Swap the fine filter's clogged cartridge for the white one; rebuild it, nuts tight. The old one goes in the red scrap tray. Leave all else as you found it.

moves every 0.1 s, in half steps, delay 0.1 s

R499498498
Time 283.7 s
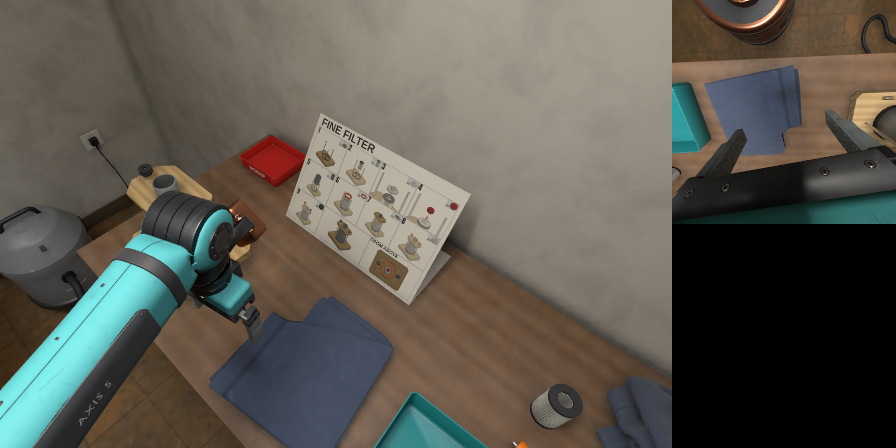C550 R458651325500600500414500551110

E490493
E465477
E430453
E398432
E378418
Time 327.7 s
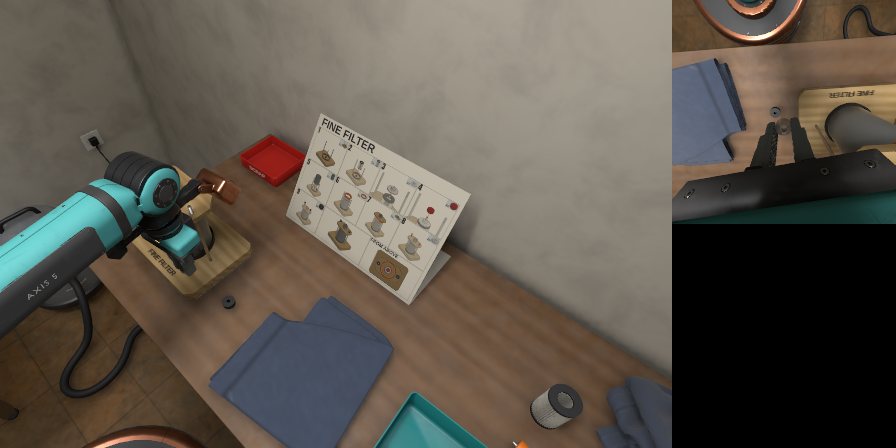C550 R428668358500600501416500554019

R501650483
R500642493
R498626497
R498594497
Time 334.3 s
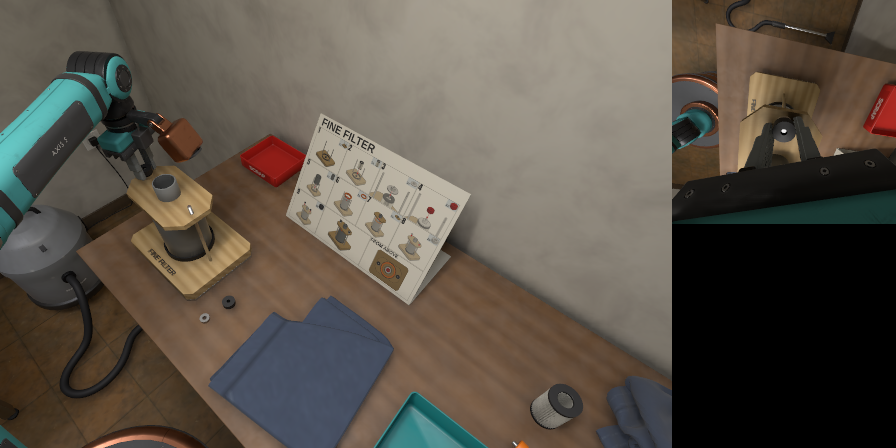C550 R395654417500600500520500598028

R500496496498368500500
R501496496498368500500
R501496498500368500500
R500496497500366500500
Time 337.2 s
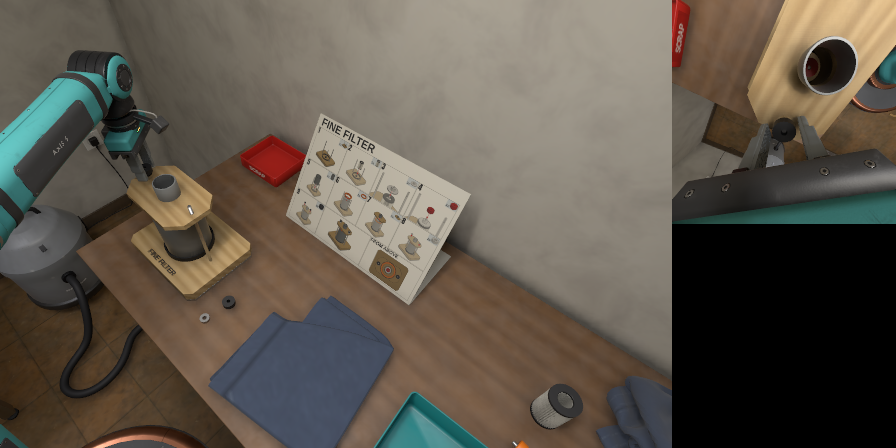C550 R395654417500600500491500400038

R500496498502632500500
R501496497500634500500
R500498497500632500500
R501498496501632499500
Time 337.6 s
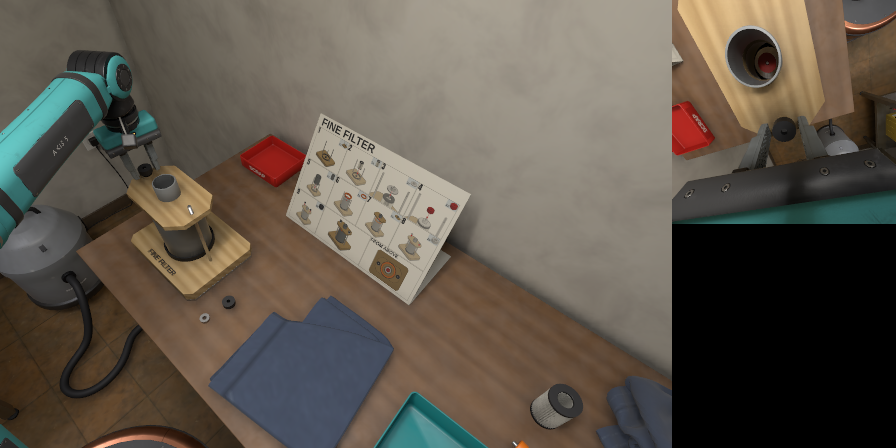C550 R395654417500600500420500440038

R500498496501632498500
R501496496501632498500
R500496498502632500500
R500498498502632500500
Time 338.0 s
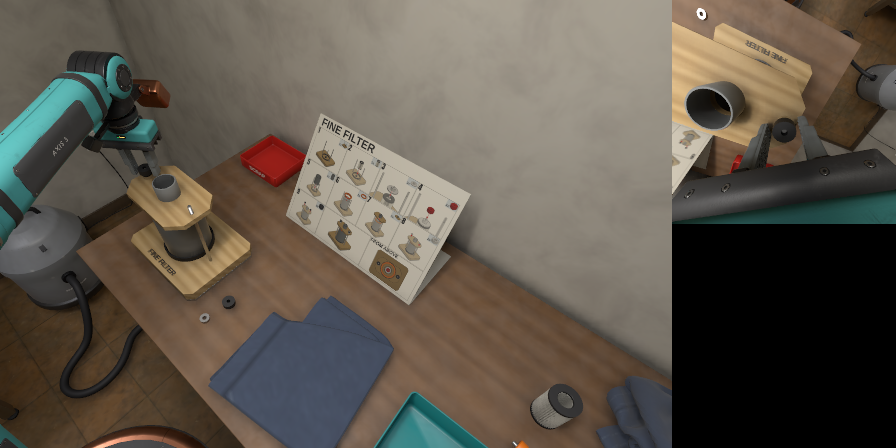C550 R395654417500600500402500519038

R499498496502632499500
R500498496499632498500
R500496497499632498500
R501496498498632499500
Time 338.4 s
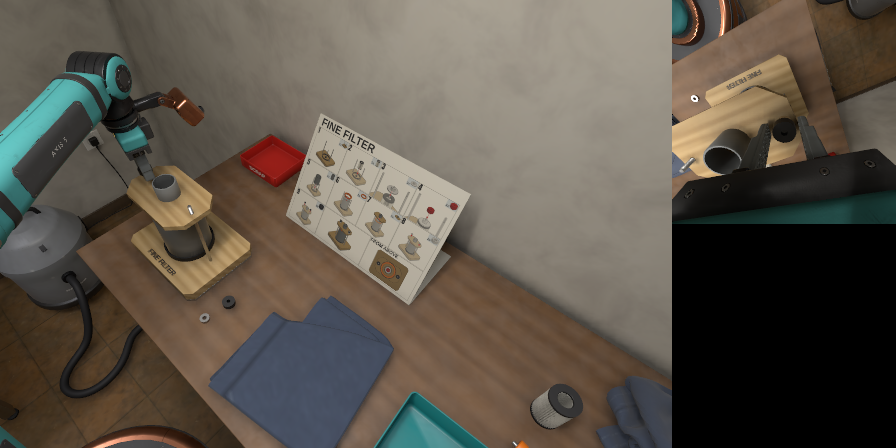C550 R395654417500600500448500585038

R501496498500632500500
R501498496500632500500
R500498496500634500500
R502498498500632500500
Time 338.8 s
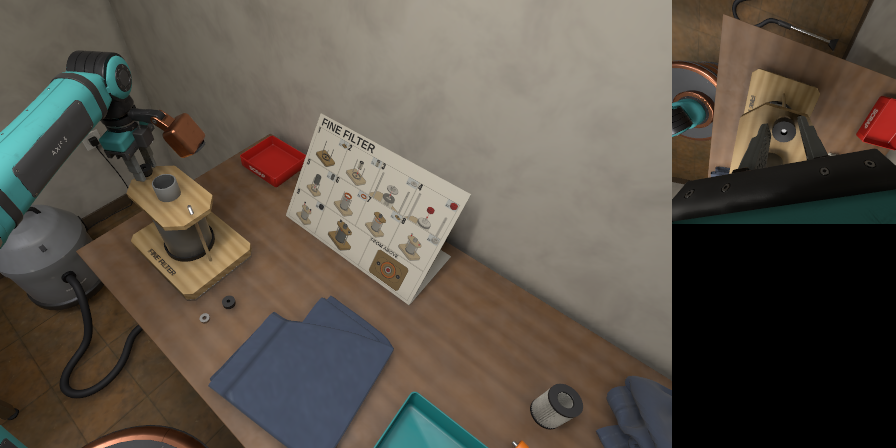C550 R395654417500600500529500596038

R501498497500632500500
R500498497498632501500
R500496497499622501500
R501496498499582502500
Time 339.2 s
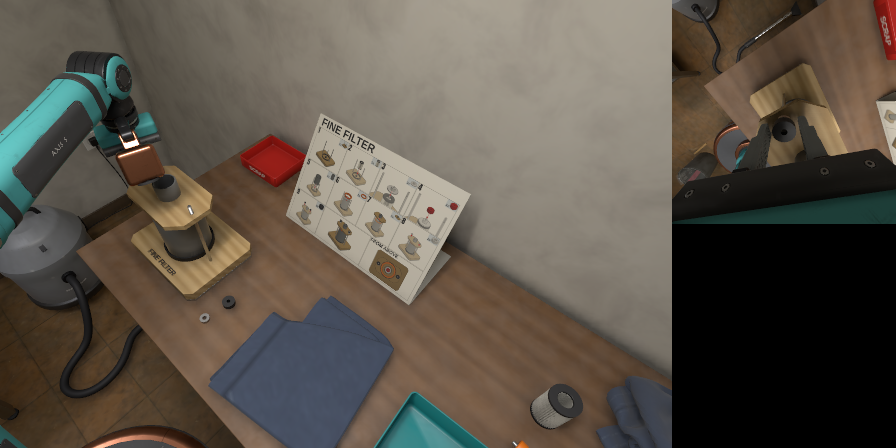C550 R395654417500600500590500543038

R501496498500538500500
hold
hold
hold
R501498496500452500461
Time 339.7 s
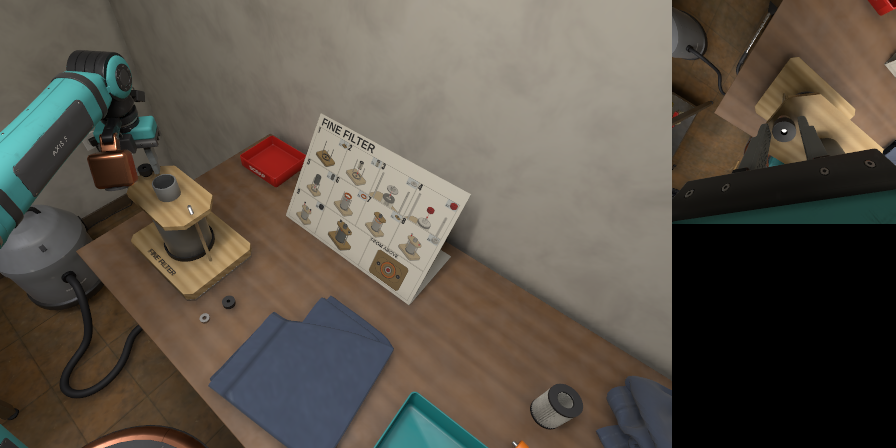C550 R395654417500600500598500518038

R501498496500406500500
R501498496500372500500
R501498498500368500500
R500498497500366500500
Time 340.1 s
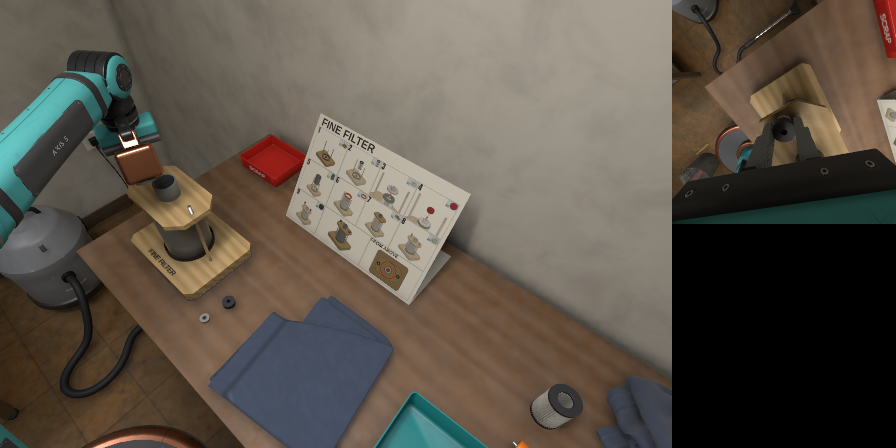C550 R395654417500600500581500559027

R500498497500366500500
R501498497500368500500
R501498497500368500500
R502498498500368500500
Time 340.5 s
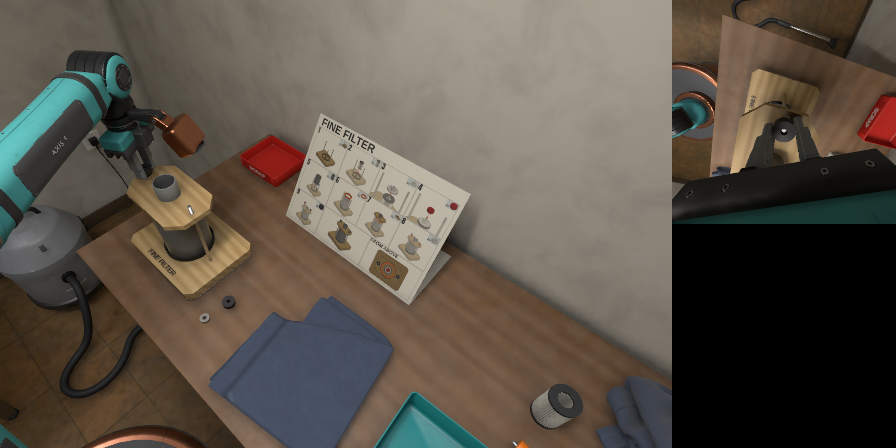C550 R395654417500600500509500600027

R500498498500368500500
R501498498500368500500
R501498498500368500500
R500498497500368500500
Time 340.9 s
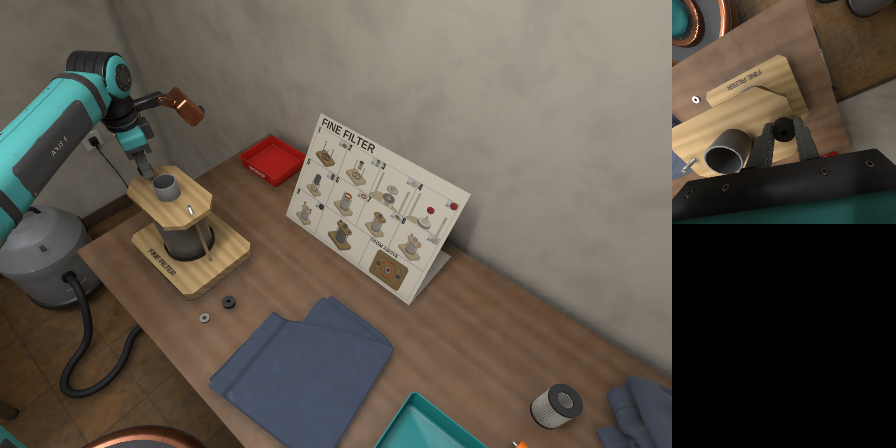C550 R395654417500600500433500574027

R500498497500368500500
R501498497500368500500
R502498498500366500500
R500498498500366500500
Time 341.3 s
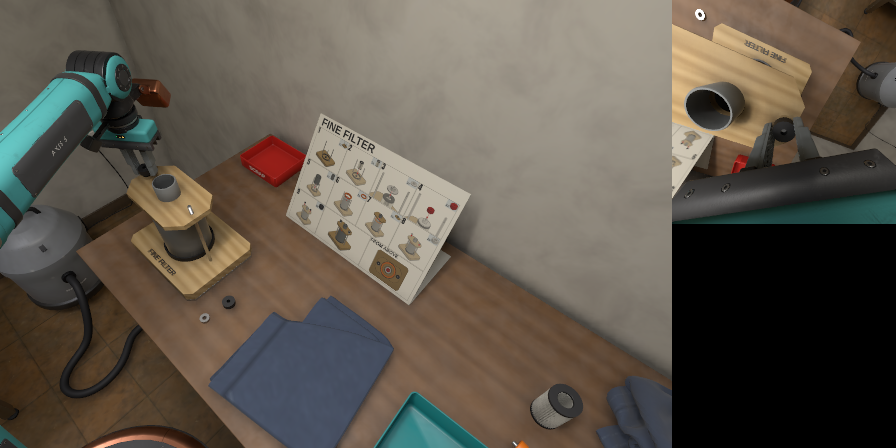C550 R395654417500600500400500500027

R500498498500368500500
R501498498500368500500
R500498497500368500500
R500498497500368500500
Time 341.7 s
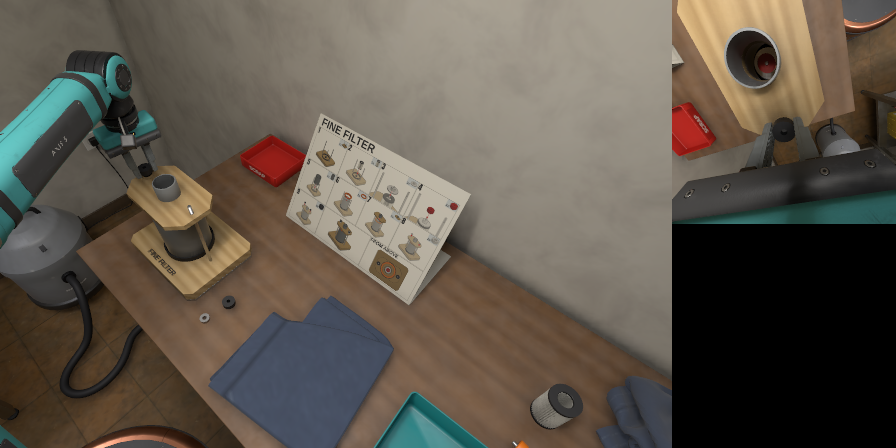C550 R395653417500600500433500426027

R501498497500368500500
R501498497500368500500
R502498498500368500500
R500498498500370500500
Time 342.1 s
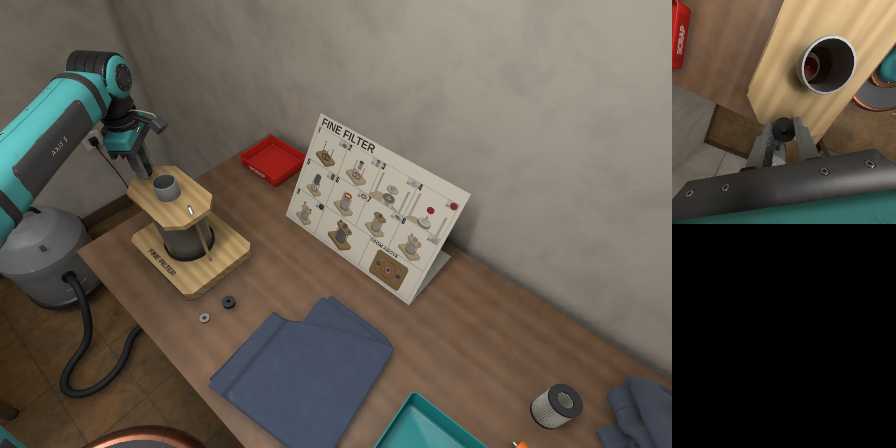C550 R395653417500600500510500401027

R501498498500404500500
R501498498500450500500
hold
R500498497
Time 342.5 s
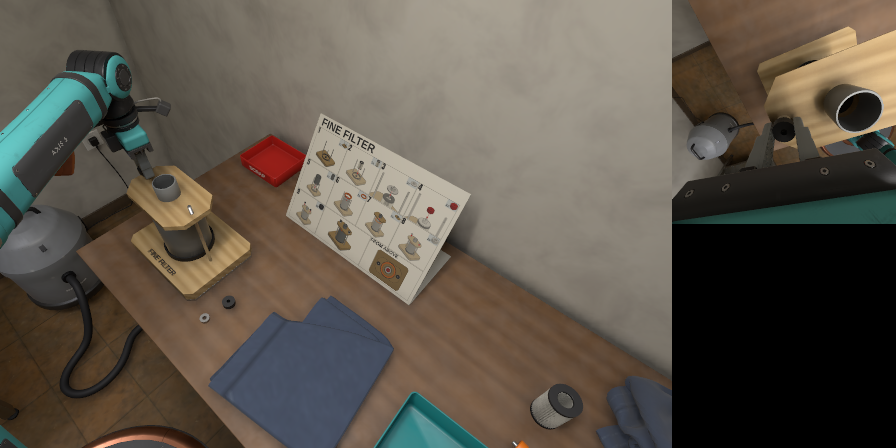C550 R395653417500600500567500426027

hold
R500498497500504500511
R500498497500538500500
R500498497500582500500
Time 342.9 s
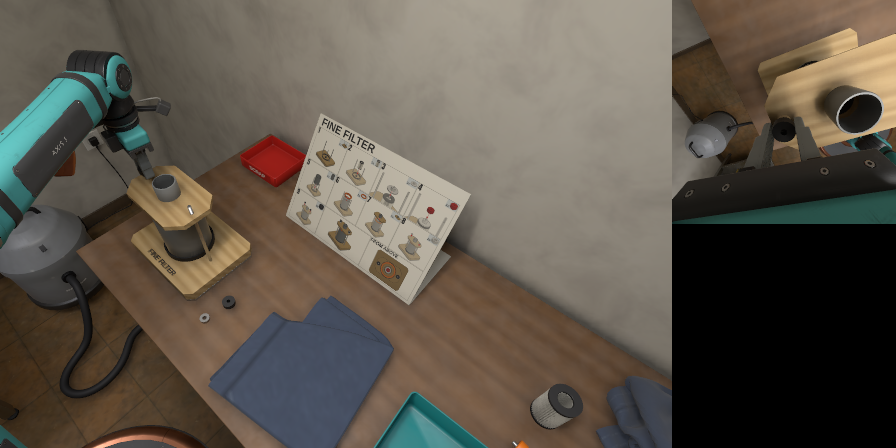C550 R395653417500600500567500426038

R501496496500618500500
R502496497500632500500
R501496496500634500500
R502498498502634500500
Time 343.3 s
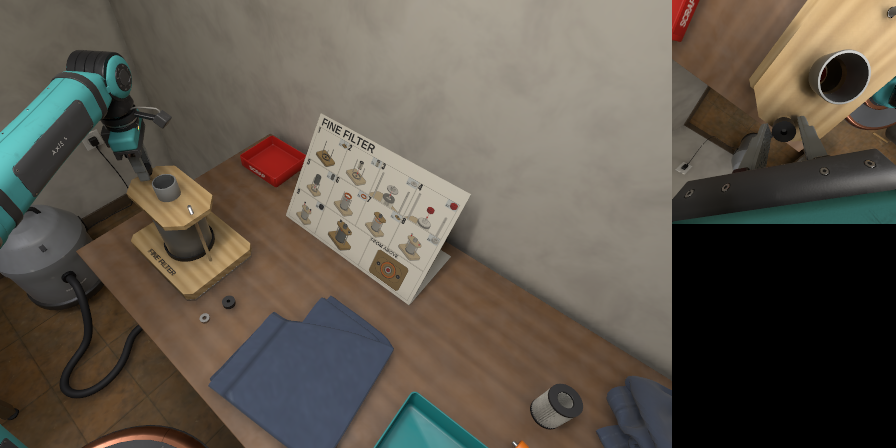C550 R395653417500600500512500401038

R500498498502632500500
R501496497502632499500
R501496497502632499500
R500496497502632499500
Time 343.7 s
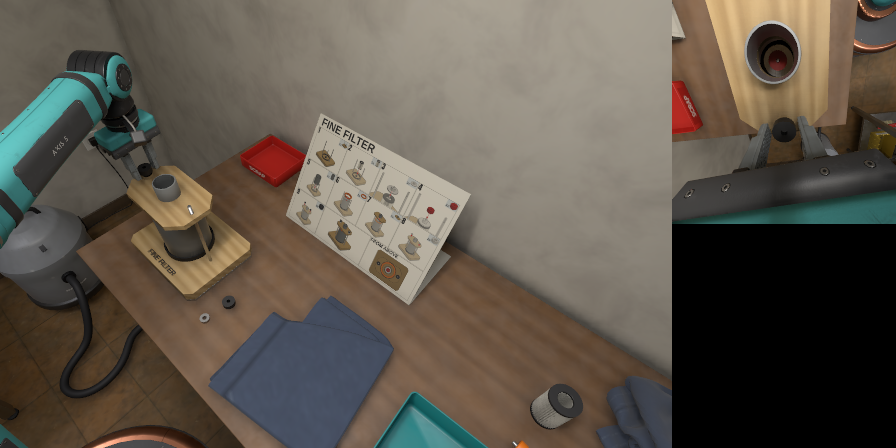C550 R395653417500600500434500425038

R501498496501632498500
R500498496502632501500
R501498496502632500500
R500496498502632500500
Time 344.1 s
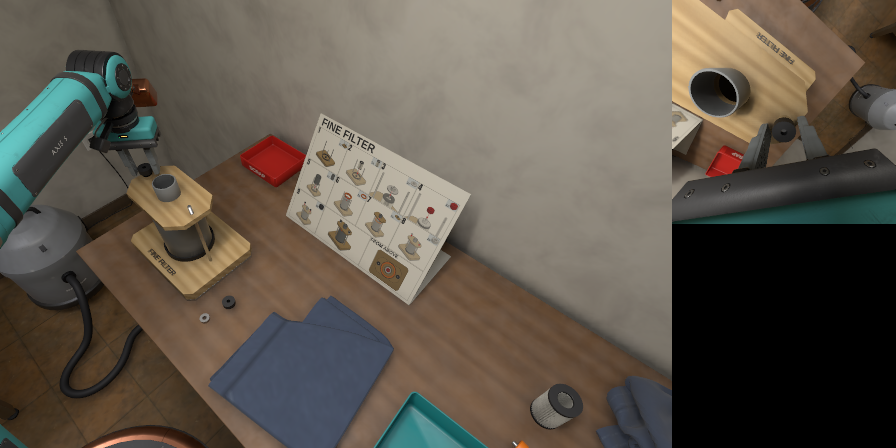C550 R395654417500600500400500498038

R500496498500632498500
R501498497499632498500
R500498497500632500500
R501498496500632500500
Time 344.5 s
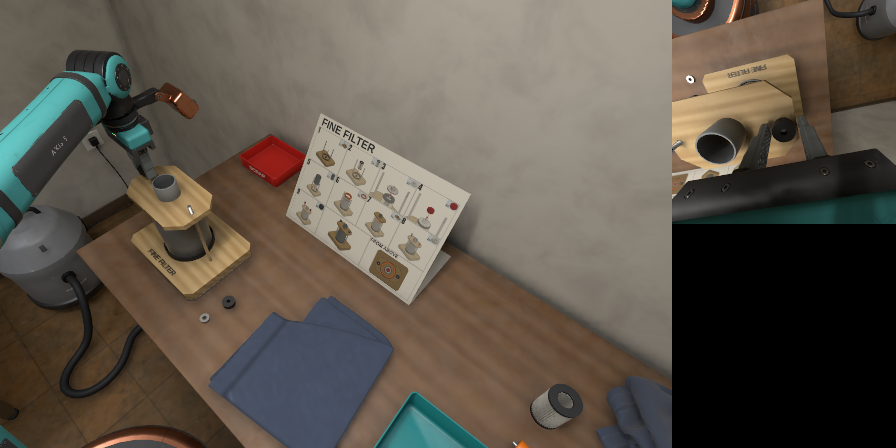C550 R395653417500600500432500573038

R500496496500632500500
R501498498498632499500
R500498498500632500500
R500498498500632500500
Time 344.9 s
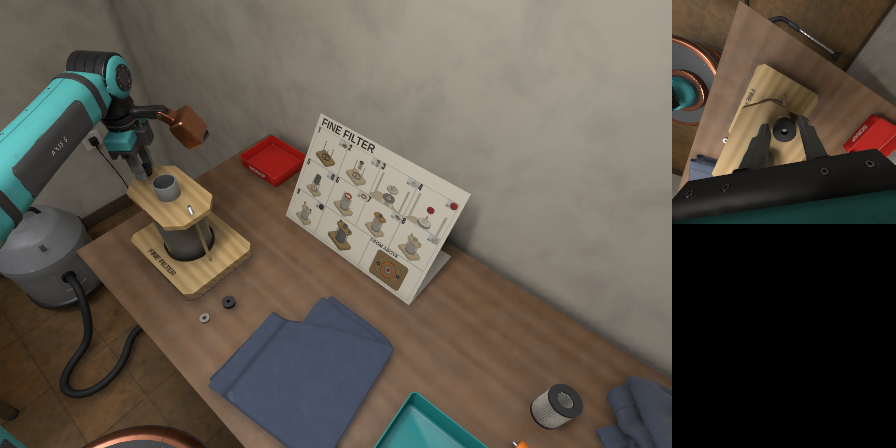C550 R395653417500600500508500600038

R501496496500632500500
R501496497498632501500
R502498499498632501500
R501498498500604500500
